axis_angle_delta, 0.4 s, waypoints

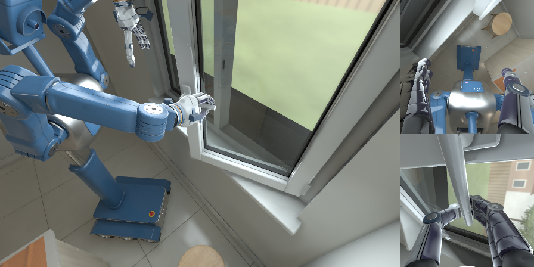R 713 -111 1413, 52 77 -37, 21 31 93, 0, tips 0 -6 142, 12 -2 144, -12 -1 145. L 451 51 1515, 0 0 -100, 1 -100 0, 126, tips 0 75 145, 12 -74 147, -12 -74 147. Camera 751 -593 1794, -10 67 -73, 99 9 -5

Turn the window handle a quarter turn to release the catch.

right position: -1.5 -7.0 0.1; rotation: -0.13 0.16 0.98 4.5; thumb: 0.0 2.1 -1.3; index: 0.0 -1.7 -1.1; middle: 0.0 -1.9 -1.2
left position: -0.1 -0.2 0.1; rotation: 0.03 -0.94 0.34 0.1
